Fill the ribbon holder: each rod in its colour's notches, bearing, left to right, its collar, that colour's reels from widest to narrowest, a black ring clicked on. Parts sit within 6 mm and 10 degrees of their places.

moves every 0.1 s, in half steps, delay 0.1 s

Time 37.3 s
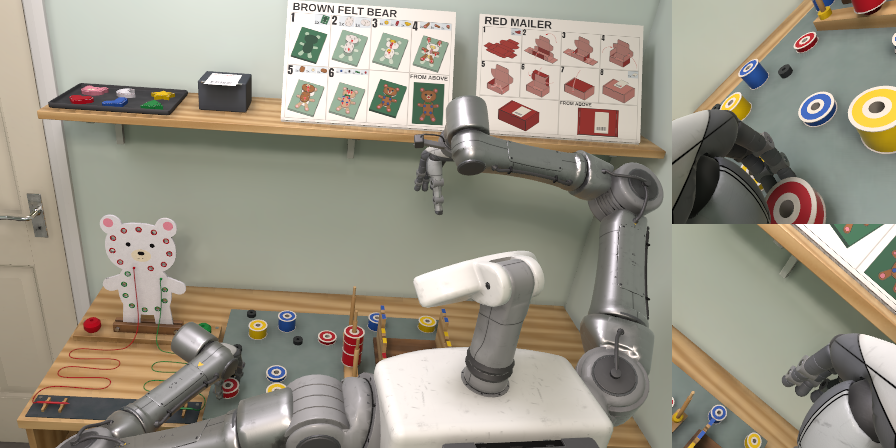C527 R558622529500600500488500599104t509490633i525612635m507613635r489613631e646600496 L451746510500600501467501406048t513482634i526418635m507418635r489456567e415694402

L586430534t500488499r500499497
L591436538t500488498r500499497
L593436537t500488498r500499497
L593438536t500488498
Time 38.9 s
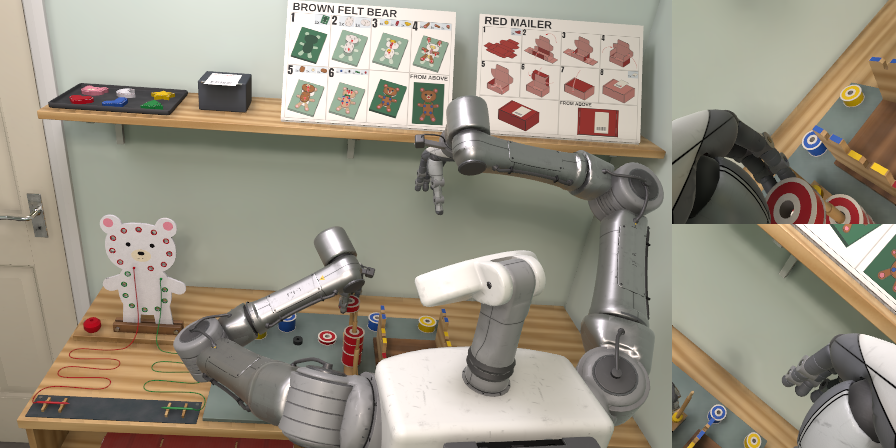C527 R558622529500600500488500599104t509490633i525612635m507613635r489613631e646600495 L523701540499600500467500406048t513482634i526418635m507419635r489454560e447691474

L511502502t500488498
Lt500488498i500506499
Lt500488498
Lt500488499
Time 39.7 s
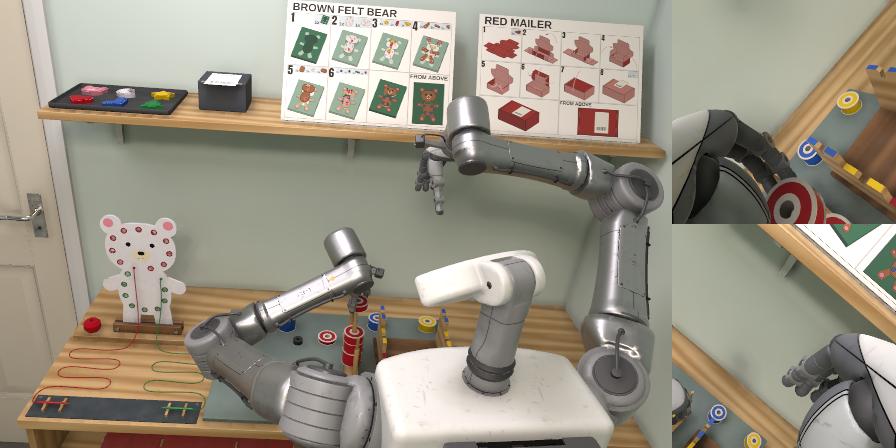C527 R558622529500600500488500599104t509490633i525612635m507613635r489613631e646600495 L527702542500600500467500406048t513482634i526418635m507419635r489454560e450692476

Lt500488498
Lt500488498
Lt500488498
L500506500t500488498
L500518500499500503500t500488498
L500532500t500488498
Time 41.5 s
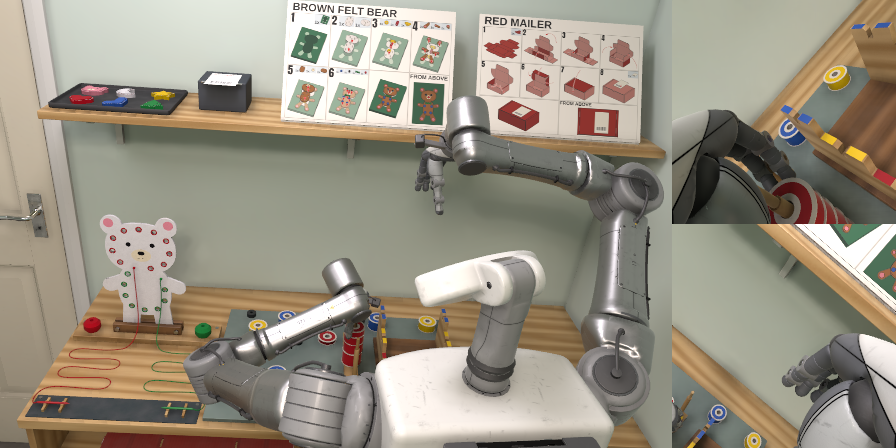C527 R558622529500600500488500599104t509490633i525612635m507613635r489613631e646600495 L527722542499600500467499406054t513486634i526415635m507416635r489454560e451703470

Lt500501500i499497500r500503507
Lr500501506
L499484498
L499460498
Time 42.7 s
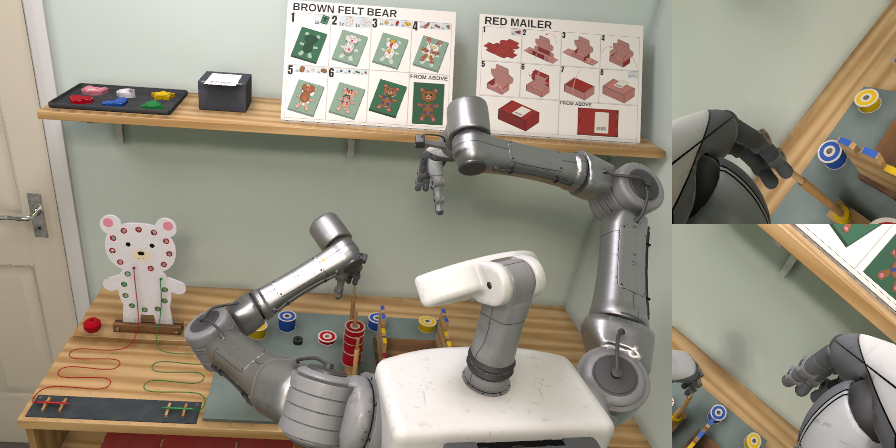C527 R558622529500600500488500599104t509490633i525612635m507613635r489613631e646600495 L518701558499600500461500408064t512489634i525409635m507409635r489457571e450687479

L465566565504510499500
L478592538504508499500
L491610516504508499500
L497614503503506501500
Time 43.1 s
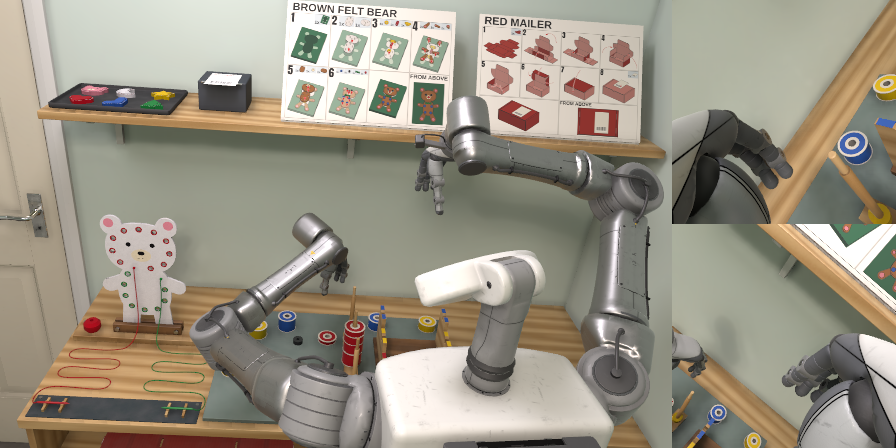C527 R558622529500600500488500599104t509490633i525612635m507613635r489613631e646600495 L511713572501600500454500411064t512489634i525409635m507409635r489457571e453689479

L499614498503504501500
L501612497
L501596497
L501572497
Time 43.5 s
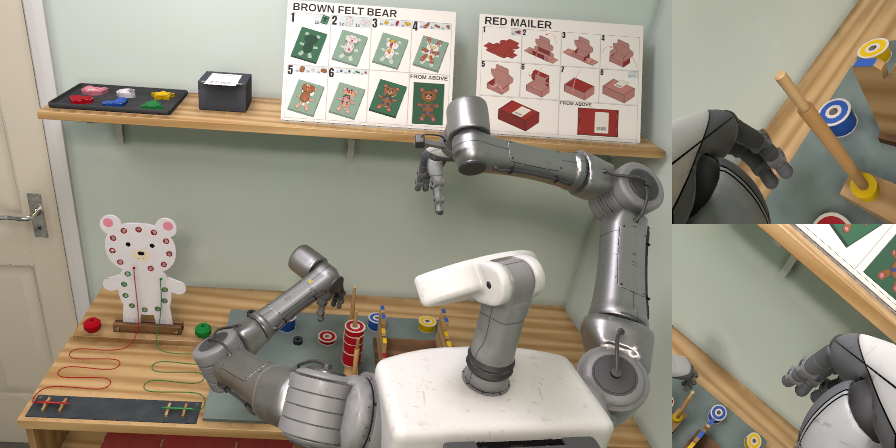C527 R558622529500600500488500599104t509490633i525612635m507613635r489613631e646600495 L510736573501600501451501413064t512489634i525409635m507409635r489457571e455701475

L500542496
L500518496
L501502497500502500500
hold
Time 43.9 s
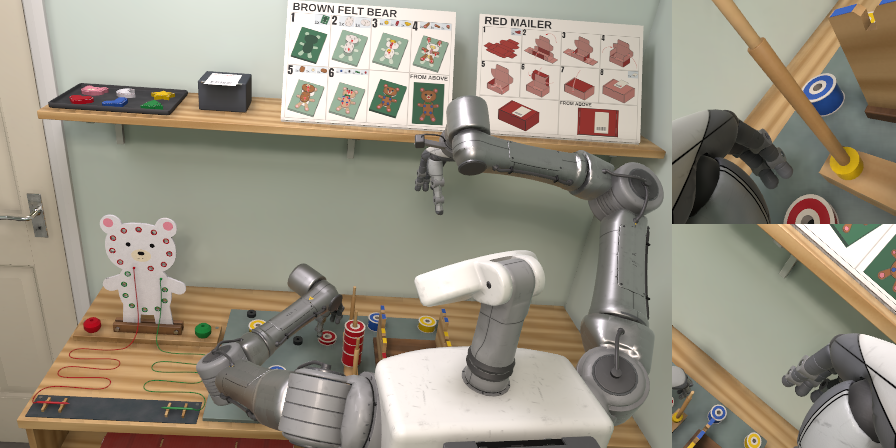C527 R558622529500600500488500599104t509490633i525612635m507613635r489613631e646600495 L510747573500600501451501413064t512489634i525409635m507409635r489457571e457706473

hold
L501500497
L501514497
L503530497
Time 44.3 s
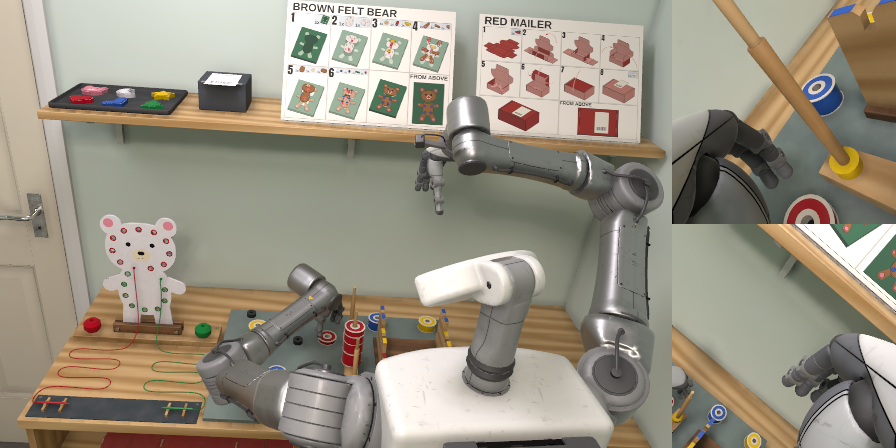C527 R558622529500600500488500599104t509490633i525612635m507613635r489613631e646600495 L510747573501600501451501413064t512489634i525409635m507409635r489457571e457705473

L501538497
L501534497t500498500i500502500m500502500
L501520497t501494500i500505500m500505500
L501508497t501491500i500509500m500508500
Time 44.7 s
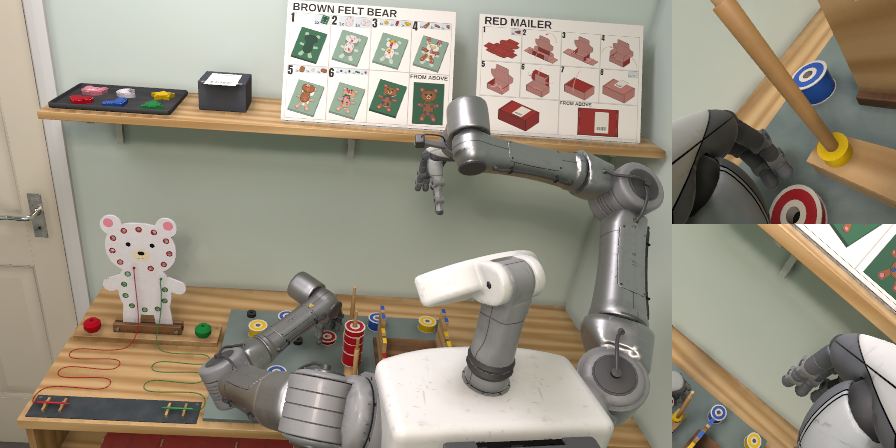C527 R558622529500600500488500599104t509490633i525612635m507613635r489613631e646600495 L511754573501600501451501413063t512488634i525410635m507410635r489457571e458708472

Lt501496500i500505500m500505500
Lt501497500i500505500m500505500
Lt500499500i500501500m500501500
Lt500494500i500502500m500503499r500499499
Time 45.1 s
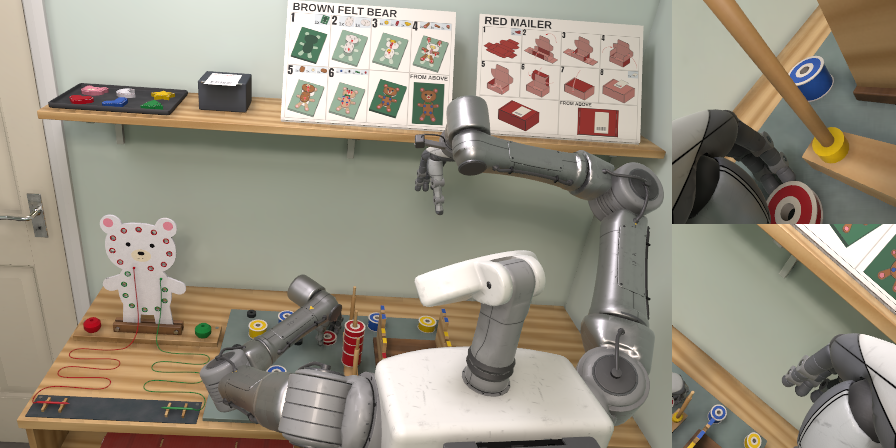C527 R558622529500600500488500599104t509490633i525612635m507613635r489613631e646600495 L511755573501600501451501413050t513483634i526417635m507416636r489457571e459709472

Lt501489499i500504500m500504499r500500497
Lt501488499r500500497
L499496498t501487498i499506499m500507499r500500497
L499474498t501488498i499507499r500500497
L501448497t501488498r500500497
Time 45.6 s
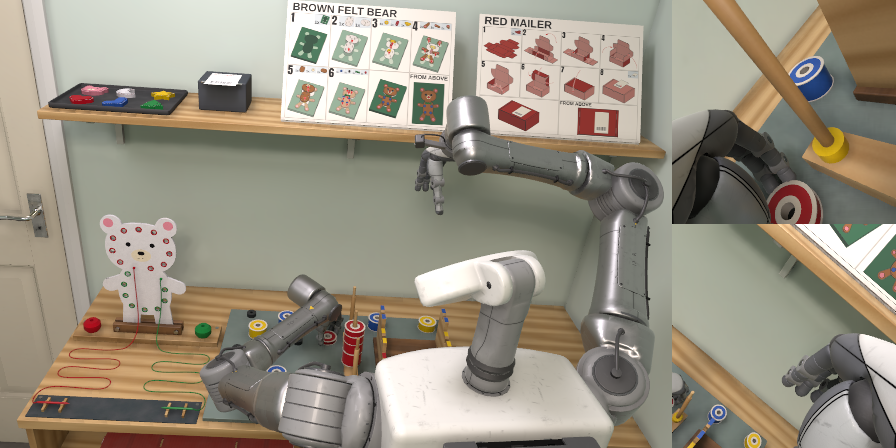C527 R558622529500600500488500599104t509490633i525612635m507613635r489613631e646600495 L511755573501600501451501413048t513481634i526417636m507416636r489457568e459709472

L502416499t501488498r500499497
L502396499t501488498r500499497e484452521
L502386499t501488498r500499497e483444523
L500386496t501488498r500499497
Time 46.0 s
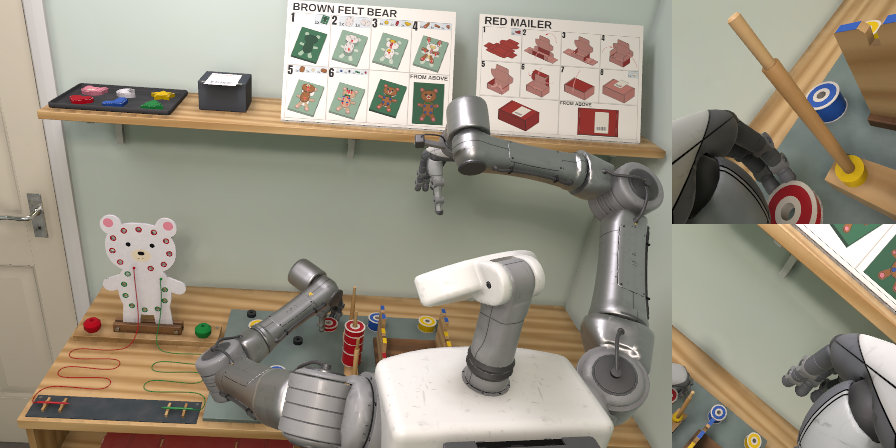C527 R558622529500600500488500599104t509490633i525612635m507613635r489613631e646600495 L511740573501600501451502413048t513481634i526418636m507417636r489456564e456703474

L505386490t501488498
L510388481t501488498r500499499
L519396465t501488498r500499499
L528406449t501488498
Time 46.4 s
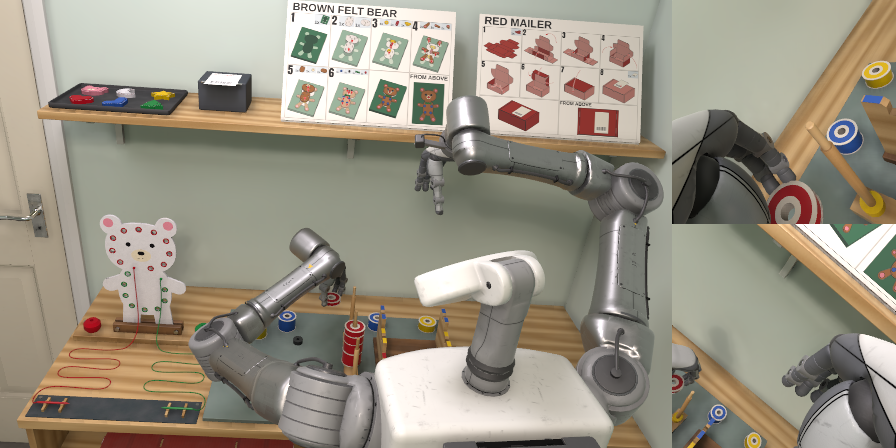C527 R558622529500600500488500599104t509490633i525612635m507613635r489613631e646600495 L511718571501600502451502413048t513481634i526418636m507417636r489454561e452692477

L538424430t501488498
L544442419t501488498
L549474409t501488498
L549498409t501488498
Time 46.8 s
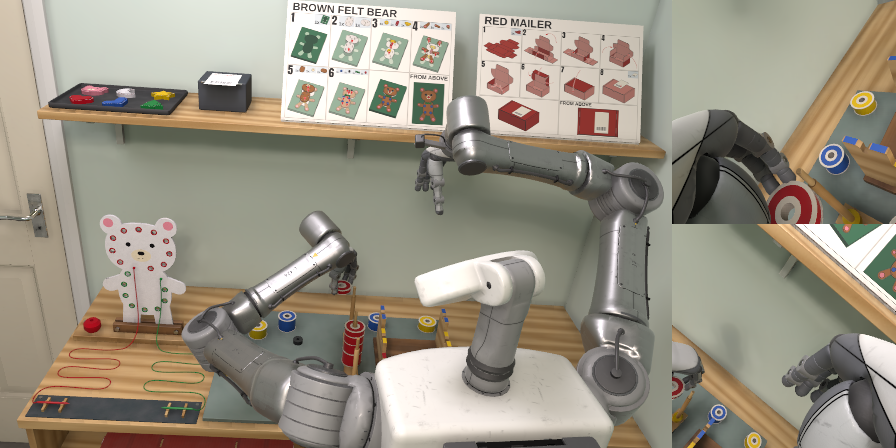C527 R558622529500600500488500599104t509490633i525612635m507613635r489613631e646600495 L518702558500600502451502413048t513481634i526418636m507417636r489454560e449687477

L541510422t501488498
L530510444t501488499
L518506468t501488499
Lt501488498
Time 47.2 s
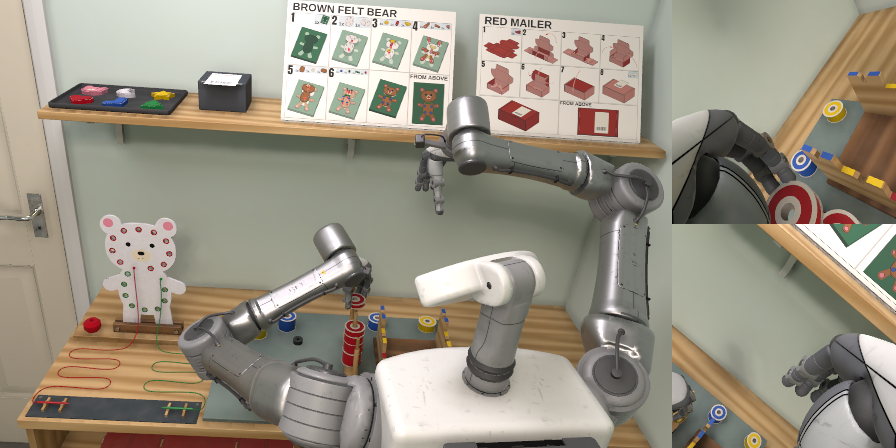C527 R558622529500600500488500599104t509490633i525612635m507613635r489613631e646600495 L526702543501600502451502413048t513481634i526418636m507417636r489454560e448691475

L501500497t501487498
Lt501487498
L501500497t501488498
L501508497t501488498
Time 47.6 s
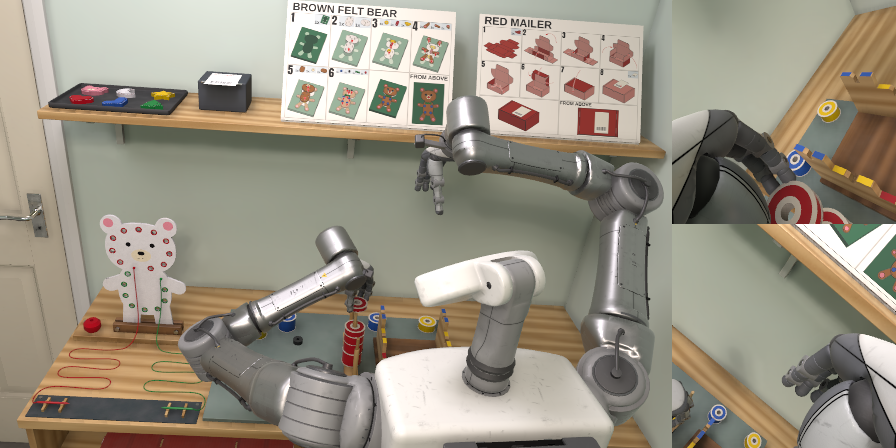C527 R558622529500600500488500599104t509490633i525612635m507613635r489613631e646600495 L527702542501600501451501413048t513481634i526418636m507417636r489454560e448691475

L502520499t501488498
L502532499t501488498
L502538499t501488498
L501542497t501488498
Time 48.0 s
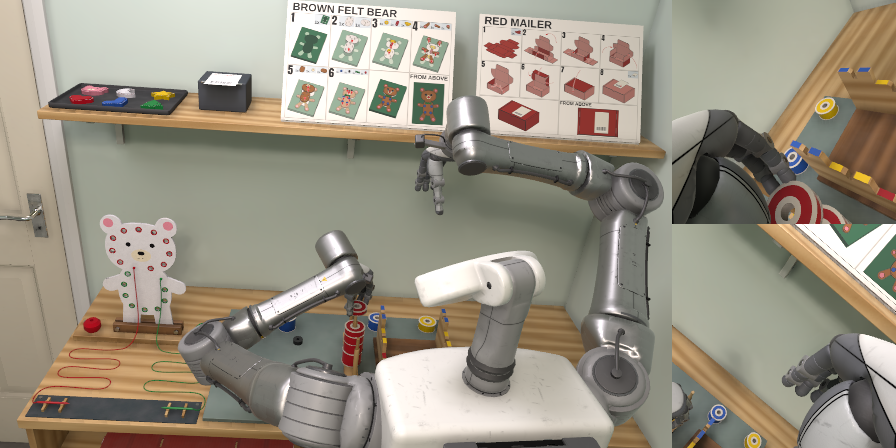C527 R558622529500600500488500599104t509490633i525612635m507613635r489613631e646600495 L527706542501600501451501413048t513481634i526418636m507417636r489454560e448694473

L501544497t500491499i500504499m500505499
L501540497t500497500i500501500m500502500
L501534497t500501500i500499500m500499500
L501520497
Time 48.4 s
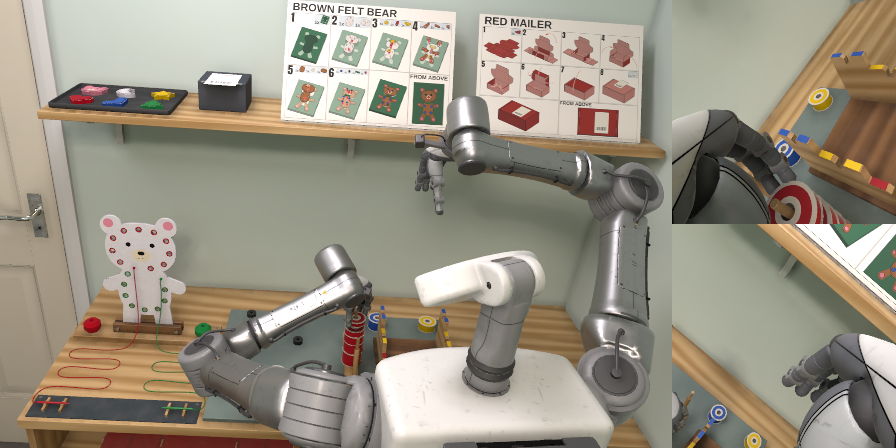C527 R558622529500600500488500599104t509490633i525612635m507613635r489613631e646600495 L527715542501600501451501413049t513482634i526418635m507417636r489454560e448699471

Li500499500m500499500
Lt500501500i500499500m500499500
Lt500503500i500497500m500497500
Lt499507500i500493500m500493500r500501503
Lt499505500r500502506
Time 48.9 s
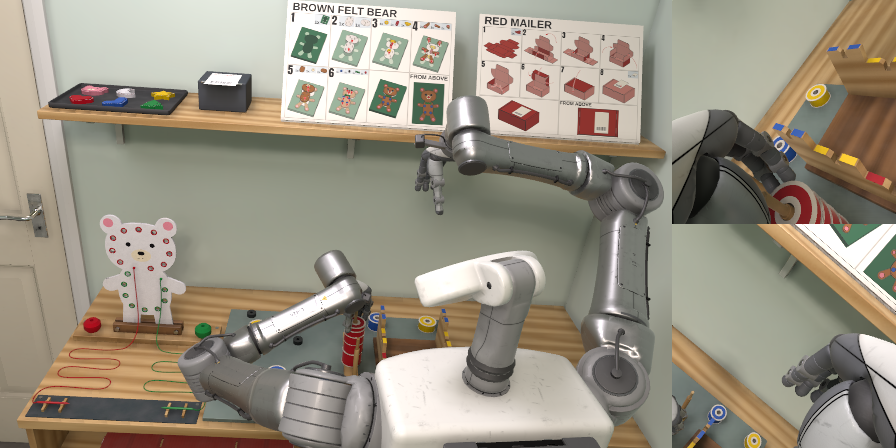C527 R558622529500600500488500599104t509490633i525612635m507613635r489613631e646600495 L527718542501600501451501413053t513484634i526415636m507415636r489454560e448701470

Lm500497500r500503507
L501490497r500501506
L501468497r500500505
L493458503502502499500t501496500i500502500m500503499r500500504
